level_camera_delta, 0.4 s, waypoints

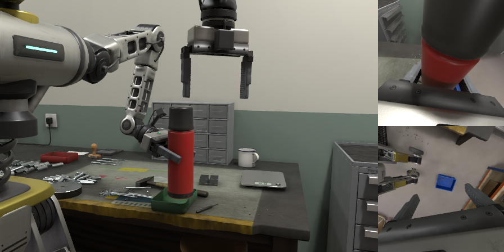R 54 7 632, -1 100 -1, 97 2 26, 110. L -12 196 910, 81 35 -47, -51 0 -86, 74. Camera 1112, 0 12 99, 100 -1 0

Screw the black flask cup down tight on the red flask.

R499500500500500500500 L483519565500476501489
